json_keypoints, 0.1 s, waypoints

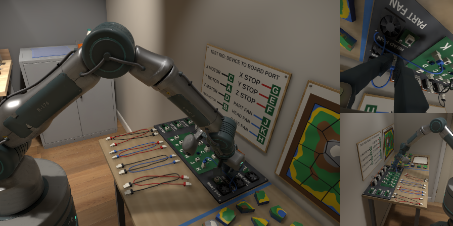R 721 104 45, 34 32 -89, -62 78 4, 9. Base. Camera 431 -500 628, 9 87 -49, 100 -8 5
{"arm": {"points": [681.0, 66.2, 151.4, 730.3, 92.7, 44.3, 712.2, 115.4, 45.5]}, "base": [0.0, 0.0, 0.000]}

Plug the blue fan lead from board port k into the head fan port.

{"arm": {"points": [679.9, 68.4, 149.3, 727.7, 96.9, 42.5, 715.3, 112.6, 43.0]}, "base": [0.0, 0.5, 0.000]}
